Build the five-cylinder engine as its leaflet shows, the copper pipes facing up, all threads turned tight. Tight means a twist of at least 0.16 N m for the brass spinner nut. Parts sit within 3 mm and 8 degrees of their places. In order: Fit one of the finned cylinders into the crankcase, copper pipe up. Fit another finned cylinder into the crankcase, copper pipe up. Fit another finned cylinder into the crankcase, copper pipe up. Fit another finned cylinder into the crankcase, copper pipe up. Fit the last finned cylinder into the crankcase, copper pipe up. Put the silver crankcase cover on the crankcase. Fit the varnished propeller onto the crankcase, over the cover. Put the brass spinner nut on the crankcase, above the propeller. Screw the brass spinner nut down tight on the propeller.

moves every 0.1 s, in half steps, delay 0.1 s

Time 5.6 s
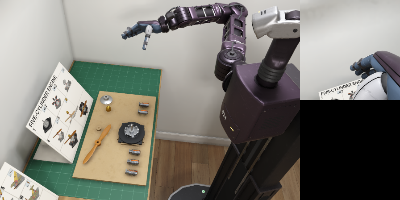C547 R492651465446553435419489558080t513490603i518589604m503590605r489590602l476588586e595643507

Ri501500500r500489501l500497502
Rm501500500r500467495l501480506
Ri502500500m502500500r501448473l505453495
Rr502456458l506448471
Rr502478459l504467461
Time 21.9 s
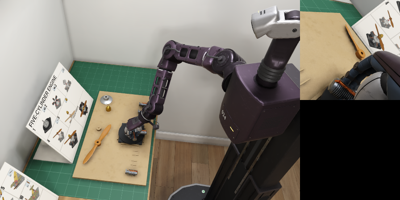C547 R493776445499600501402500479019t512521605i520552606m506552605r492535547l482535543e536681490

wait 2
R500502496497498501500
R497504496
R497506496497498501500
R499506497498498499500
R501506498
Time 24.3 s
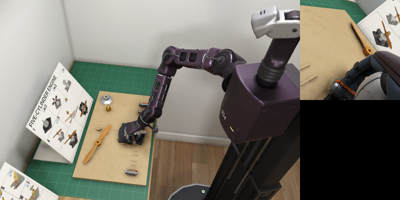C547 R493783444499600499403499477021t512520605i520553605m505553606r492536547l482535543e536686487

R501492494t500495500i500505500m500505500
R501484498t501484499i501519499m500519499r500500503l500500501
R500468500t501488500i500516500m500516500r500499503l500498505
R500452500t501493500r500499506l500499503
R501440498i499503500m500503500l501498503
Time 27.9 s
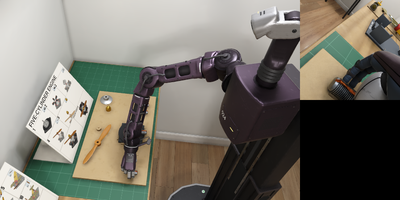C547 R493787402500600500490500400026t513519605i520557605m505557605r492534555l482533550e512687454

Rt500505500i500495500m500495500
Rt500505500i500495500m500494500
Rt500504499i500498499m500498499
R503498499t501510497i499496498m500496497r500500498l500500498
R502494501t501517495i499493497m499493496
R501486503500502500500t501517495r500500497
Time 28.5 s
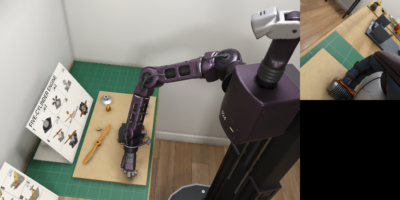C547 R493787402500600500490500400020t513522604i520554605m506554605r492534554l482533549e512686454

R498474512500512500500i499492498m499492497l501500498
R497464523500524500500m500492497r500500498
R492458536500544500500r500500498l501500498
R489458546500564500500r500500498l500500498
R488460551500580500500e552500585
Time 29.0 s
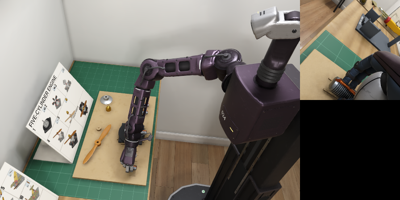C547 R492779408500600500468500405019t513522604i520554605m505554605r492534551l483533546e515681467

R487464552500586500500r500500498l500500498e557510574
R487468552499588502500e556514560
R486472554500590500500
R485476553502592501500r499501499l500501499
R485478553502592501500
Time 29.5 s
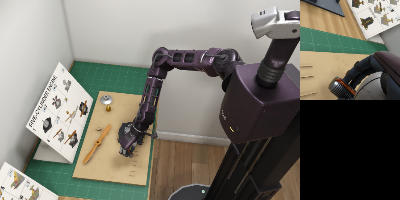C547 R488771421501600500411500454019t513522604i520554605m505554605r492534549l482533544e528684481

R486480551501590503500
R486484551502592501500e505512496
R486488554502592501500r500501499l500501499e495510488
R485490553502592501500
R488496548500580500500
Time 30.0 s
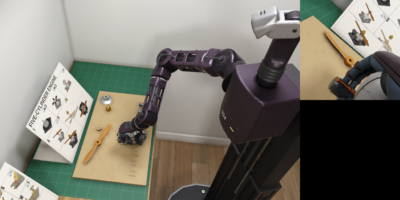C547 R484766436500600500406500533019t513522604i520554605m505554605r491535548l482535543e529687481

R490500540500568500500
R492504536501560498500e473492478
R490514540503556499500e463480475
R485524544502552501500e469488474
R490534535502536501500e486506479
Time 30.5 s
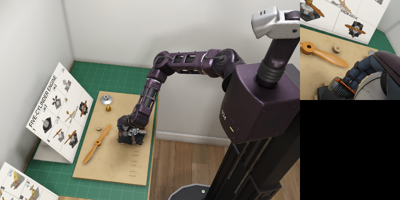C547 R481768447500600500439500579019t513522604i520554605m505554605r492535547l482535543e524687475

R495538522500518500500
R499530511
R501518503
hold
R501502498
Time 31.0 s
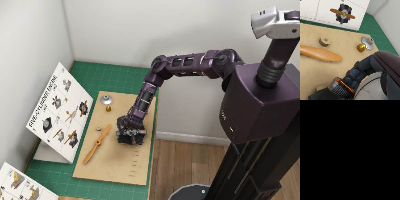C547 R480775451500600500449500586019t513522604i520554605m505554605r492535547l482535543e524689473

hold
hold
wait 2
R500502500497500501500
R500506500496500500500
R500508500496500500500
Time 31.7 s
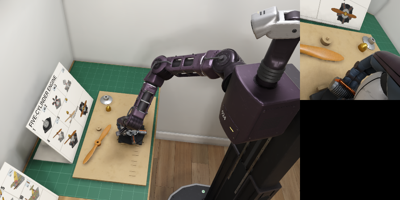C547 R479776451500600499449501586019t513522604i520554605m505554605r492535547l482535543e524690473

R501508498
R501510498
R502510496
R501510498
R501510498
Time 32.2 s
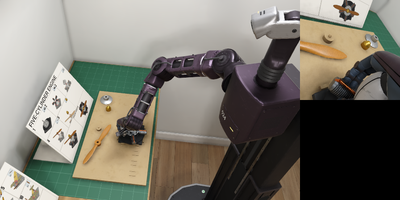C547 R479779451500600498449502586019t513522604i520554605m505554605r492535547l482535543e524691472

R501510498
R501510498
R501510498
R501510498
R501508498
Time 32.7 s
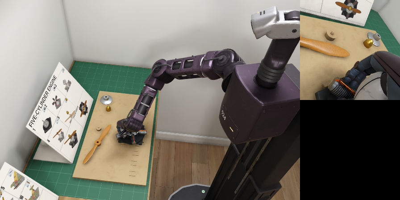C547 R479782451500600498449502586019t513522604i520554605m505554605r492535547l482535543e525693470

R501506498
hold
hold
R501500498
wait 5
Rt501509498i499495499m500496499
R499498497t500501500i500499500m500499500
Rt500498500i500502500m500502500
R497496496t500496500i500504500m500504500
R497490496t500492500i500510500m500510500r500500501l500500501
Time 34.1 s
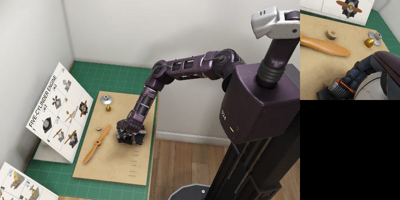C547 R479783451500600498449502586023t512520605i520555605m505555605r492535547l482535543e524693470

R499482497t500486500i500515500m500515500r500499503l500498502
R503466499t500490500l501498505
R507448504i500507500r500499506l500499503
R513432518500506500500l500500502
R524424536500512500500l500500501
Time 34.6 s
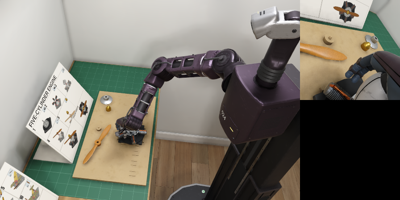C547 R479774452500600498449502586050t512508605i520570605m506571605r492534552l482533547e525688476

R536438559500524500500r500500502l500500501e515444556
R551460578501534498500l500500501e515442552
R559488589501542498500l500500501e522458544
R559510592503546499500l500500501e530480537
R560528594503546499500e532494529
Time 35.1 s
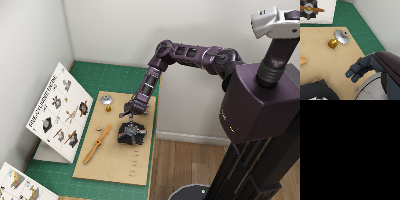C547 R490764469500600498473502596050t512508604i520571606m506571605r492534555l482533548e531677488

R558540591503544499500l501500501
R552548581503538499500
R546552570501530498500
R533548552500520500500
R523542533500510500500
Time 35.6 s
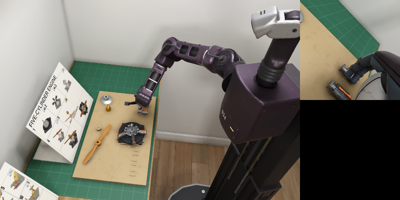C547 R503775490500600499507501600050t512508604i520571606m506571605r492534555l482533549e536679491

R512530516
R504518505
hold
hold
hold
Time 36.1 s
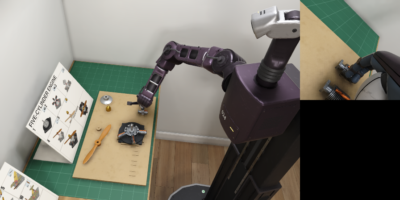C547 R505781494500600499509501600050t512508604i520571606m506571605r492534555l482533549e536682490

R501506498502502501500t500505500i500495500m500495500
R501514498
R502520496t500505500m500495500
R502520496t500504500i500495500m500495500
R501518498t500504500i500495500m500495500
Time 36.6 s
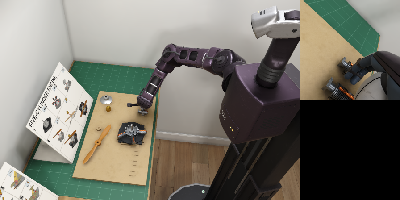C547 R505785494500600500510500599040t512513605i520565606m505565605r492534555l482533549e536685488

R501514498t500504500i500494500m500495500
R501508498t500504500i500494500m500495500
Rt500504500i500494500m500495500
R501500498t500504500i500494500m500495500
Rt500504500i500494500m500495500
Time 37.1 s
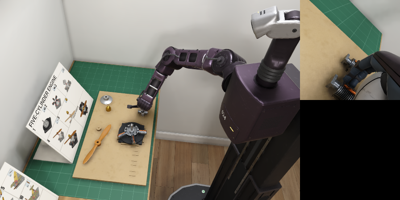C547 R505787494500600500510500599025t513519605i520556606m505557605r492534555l482533549e536687486

Rt500505500i500494500m500495500
Rt500505500i500498500m500495500
Rt500503499i500497499m500499499
Rt501509498i499494498m500496498r500500499
R501496498t501515496i499491497m499494497r500500497l500500498
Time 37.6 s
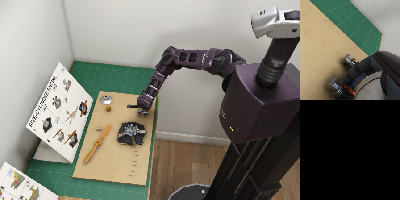C547 R505787494500600500510500599021t513520605i520553606m506554605r492534555l482533549e536687486

R499492497t502518495i499491497m499493497
R497480496503498499500i499490497m499492497
R495470493503492499500r500500498l501500498
R490462485500474500500i498490497r500500498
R483460477500454500500r500500498l500500498e502466522
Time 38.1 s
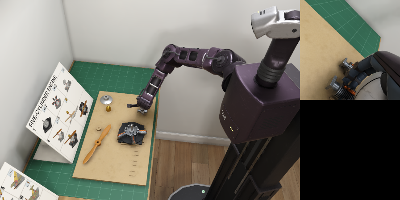C547 R504782492500600500502500600019t512521604i521552606m505553605r492534551l483533546e536683489

R479466472500434500500e503466520
R474472468500420500500t502518495r500500498l500500498
R473480465498412499500
R473484465500408500500
R475486466500406500500r500501498l500501499
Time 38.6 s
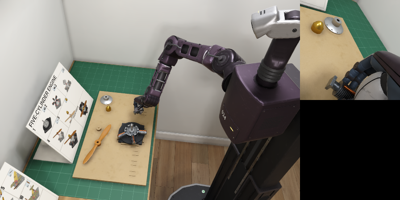C547 R497775485500600500438500578019t512521605i520552606m505553605r492533549l482533544e538676494

R475490466500406500500
R473492467500406500500
R473494467500406500500e502482508
R473494467498406499500
R473496467498408499500r500501499l500501499
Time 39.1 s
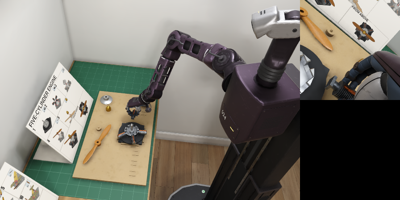C547 R491773476500600500400500507019t512521605i520552606m505553605r492534548l482534543e540672497

R475498470500416500500
R479498472500426500500
R480500471501430498500
R480502471501434498500
R479504472501440498500
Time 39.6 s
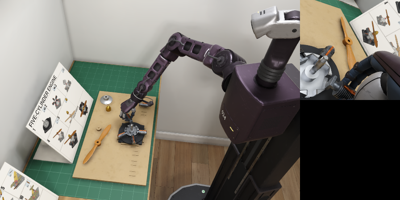C547 R485774469501600501417501444019t512521605i520552606m505553605r492535547l482535542e542678495

R482506474500454500500
R483506477499470502500
R490508485
R495506493500496500500
hold
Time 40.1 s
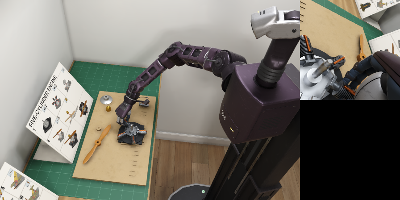C547 R481776466501600501433501426019t512521605i520552606m505553605r492535547l482535542e541685491

hold
hold
R499500497499502502500
R499502497498504504500
R499504497498506504500
R499506497
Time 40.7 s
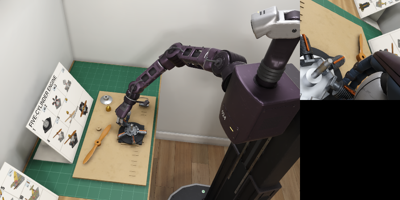C547 R481776466499600500431499427019t512521605i520552606m505553605r492535547l482535542e541686491

R499508497
R499510497
R501510498
R501510498
R501510498
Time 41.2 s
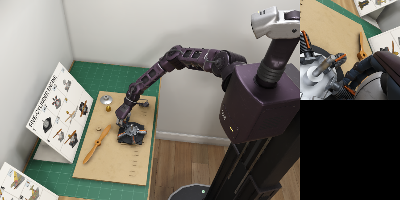C547 R481779466499600500431499428019t512521605i520552606m505553605r492535547l482535542e541688489

R501510498
R501510498
R501510498
R501508498
R501506498
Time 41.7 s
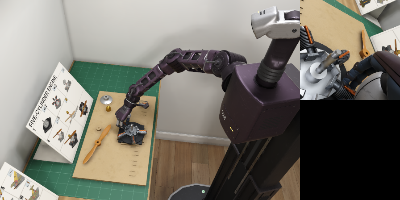C547 R481782466499600500431499428019t512521605i520552606m505553605r492535547l482535542e541691487

R501504498
hold
hold
R498500499t501511497i499494498m500496499
Rt500502500i500499500m500499500
R497498501t500498500i500502500m500502500
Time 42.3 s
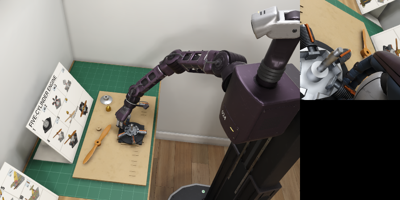C547 R480783466499600500431499428019t512521605i520553606m505554605r492535547l482535542e541691486

R497496501t500496500i500504500m500504500
R500490500t500493500i500511500m500508500r500500501l500499501
R501482498t500485499i500518499m500516500r500499503
R501466498t500490500i500514500m500513500r500499506l500498504
R501450498t500495500
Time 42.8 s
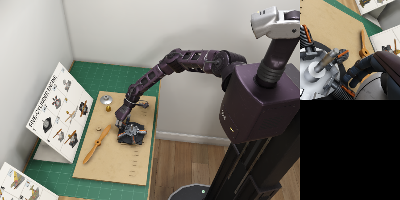C547 R480780466499600500431499428043t513510605i520567606m505566605r492535549l482534543e541688489

R501436498i500501500l501499505
R503434499500502500500r500500502
R506444506500508500500l501500503
R511462513500514500500r500500502
R514478517500524500500l500500501
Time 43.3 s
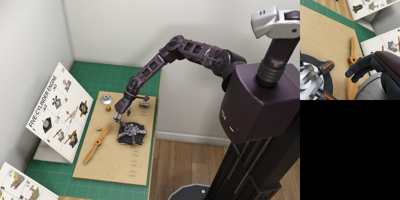C547 R481766467499600500428499430050t512508605i520570605m505571605r492534554l482533549e542675497

R515490519500530500500
R513496518500534500500
R513498514500534500500
R512496511500530500500
R511498513500528500500
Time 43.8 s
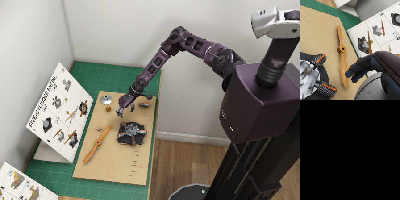C547 R484764472499600500412499452050t512508605i520570605m505571605r492534555l482533550e540667498

R513500514501526498500
R513500514501526498500
R511500513500526500500
R509500512500528500500
R515500519500542500500
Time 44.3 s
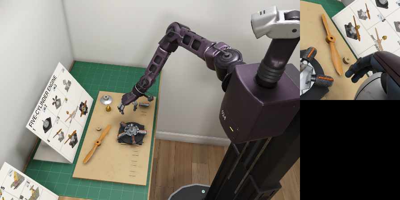C547 R486765476499600500403499474050t512508605i520570605m505571605r492534555l482533550e538663498

R522502530500566500500e514502508
R530506541500586500500e519510508
R534508546501592498500
R532508545501592498500
R529510543500592500500
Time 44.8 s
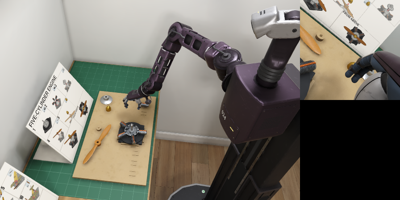C547 R493766486500600501407499537050t512508605i520570605m505571605r492534555l482533550e541665499

R529512543500592500500
R528514545500590500500
R528518545500590500500e477514483
R530520546500590500500e477520480
R528526545500582500500e479524480
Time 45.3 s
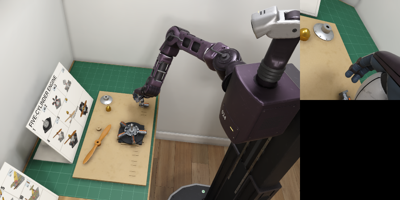C547 R500770497500600500462500592050t512508605i520570605m505571605r492534555l482533550e537669496

R531534544500572500500e484528480
R524536536502552501500
R518538526502532501500
R512532516500514500500
R505522507500504500500
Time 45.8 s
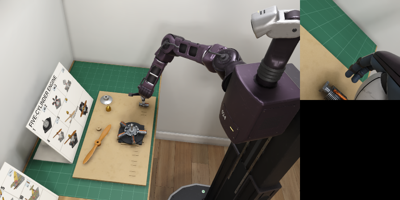C547 R506779507500600500509500600050t512508605i520570605m505571605r492534555l482533550e534676491

R502510501
hold
hold
R501500498t500501500i500499500m500499500
R501506498t500505500i500495500m500495500
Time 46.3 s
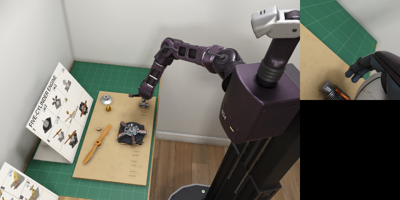C547 R507781507500600500510500600049t512508605i520570605m505570605r492534555l482533550e533677490

R501514498
R501520498i500495500m500495500
R501522498t500504500i500495500m500495500
R499520497t500504500i500495500m500495500
R501514498t500504500i500495500m500495500
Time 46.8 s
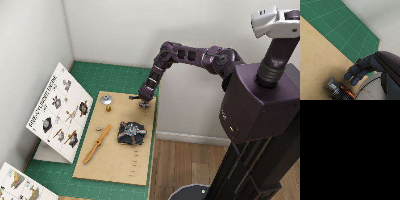C547 R506786507500600500510500600035t513514605i520562605m505563605r492534555l482533550e533681487

Rt500504500i500494500m500495500
R501500498t500505500i500494500m500495500
Rt500505500i500494500m500495500
Rt500505500i500494500m500495500
Rt500505500i500494500m500495500
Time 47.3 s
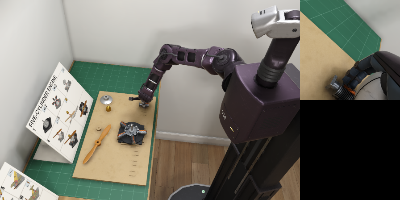C547 R507787507500600500510500600022t513520605i520555606m505556605r492534555l482533550e532682487

Rt500501500i500498500m500499500
Rt500508498i499496498m500497498
Rt501514496i498493497m500495497r500500498l500500498
R500494496t502519495i498491497m500492497
R499484493500498500500m500493497r500500498l501500498
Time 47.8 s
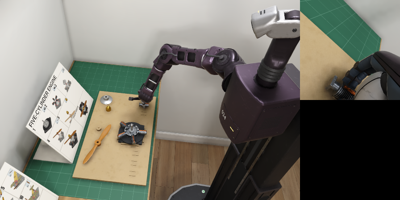C547 R506786507500600500510500600019t512522605i520553605m505554605r492534553l482533548e533682487

R496472482500488500500i499490497m500492497r500500498l501500498
R493466467500476500500t502517495r499500498
R487464448500456500500r499500498l500500498
R483466434500438500500
R481472426498426499500r500500498l500500498
